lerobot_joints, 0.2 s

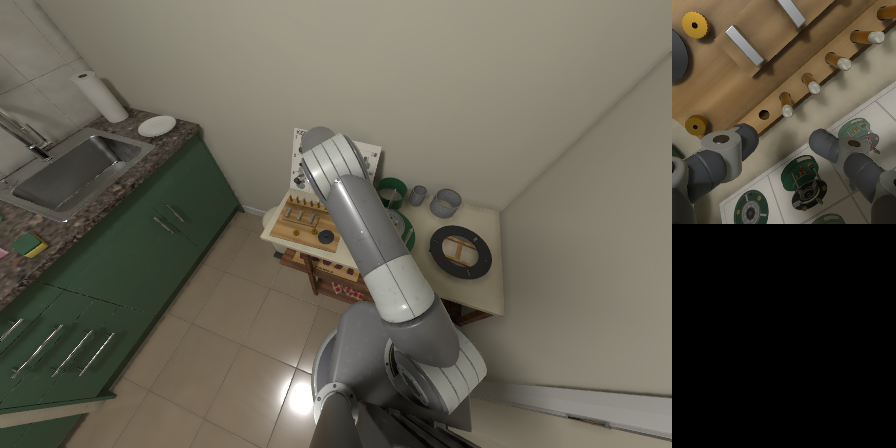R joints -47 58 -22 72 8 60 -38, 628 398 941, 4 4 -100, 73 68 6, 40, tips 0 -33 176, 30 125 157, 0 30 178, -30 122 160. Torso joints 854. Base. Camera 8 174 1709, 53 12 -84, 23 -97 0
{"j1.pos": -47.5, "j2.pos": 57.6, "j3.pos": -21.8, "j4.pos": 72.1, "j5.pos": 8.2, "j6.pos": 60.1, "j7.pos": -38.2, "grip.pos": 26, "thumb_x.pos": 0.0, "thumb_y.pos": -32.6, "thumb_z.pos": 175.5, "index_x.pos": 30.3, "index_y.pos": 125.0, "index_z.pos": 156.7, "middle_x.pos": 0.0, "middle_y.pos": 30.4, "middle_z.pos": 177.9, "ring_x.pos": -30.3, "ring_y.pos": 121.8, "ring_z.pos": 159.6, "t1.pos": 854.0, "forward.pos": 0.0, "left.pos": 0.0, "turn_left.pos": 0.0}

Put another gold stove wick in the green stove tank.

{"j1.pos": -47.4, "j2.pos": 59.7, "j3.pos": -21.4, "j4.pos": 70.7, "j5.pos": 9.4, "j6.pos": 58.5, "j7.pos": -36.4, "grip.pos": 26, "thumb_x.pos": 0.0, "thumb_y.pos": -32.7, "thumb_z.pos": 175.5, "index_x.pos": 30.3, "index_y.pos": 124.9, "index_z.pos": 156.8, "middle_x.pos": 0.0, "middle_y.pos": 30.5, "middle_z.pos": 177.8, "ring_x.pos": -30.3, "ring_y.pos": 125.6, "ring_z.pos": 155.9, "t1.pos": 854.1, "forward.pos": -0.1, "left.pos": 0.0, "turn_left.pos": 0.0}
